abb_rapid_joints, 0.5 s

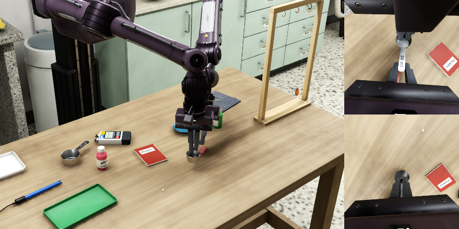R joints 95 10 -125 55 -63 23 18, 615 -128 88, 0 1 -100, -85 -52 -1, 5. L joints 92 10 -127 74 -24 7 98, 582 -60 61, 22 -45 -86, -90 -43 0, 16. Torso joints 767. Base. Camera 1375 -1123 922, -56 66 -50, 76 65 1
T_ROB_R: MoveAbsJ [94.5,9.6,-125.0,54.9,-62.8,22.6,18.1], vmax, fine, tool0;
T_ROB_R: g_MoveTo 5.1;
T_ROB_L: MoveAbsJ [91.7,9.9,-126.6,74.5,-24.5,7.4,97.8], vmax, fine, tool0;
T_ROB_L: g_MoveTo 15.9;
Set_torso [767.0];
Set_base [0.0,0.0,0.0];

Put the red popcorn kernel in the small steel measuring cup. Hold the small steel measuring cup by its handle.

T_ROB_R: MoveAbsJ [90.9,8.3,-125.7,51.7,-60.7,21.8,17.6], vmax, fine, tool0;
T_ROB_R: g_MoveTo 5.4;
T_ROB_L: MoveAbsJ [91.7,10.0,-126.6,74.5,-24.5,7.4,97.9], vmax, fine, tool0;
T_ROB_L: g_MoveTo 8.9;
Set_base [-0.2,0.2,0.0];
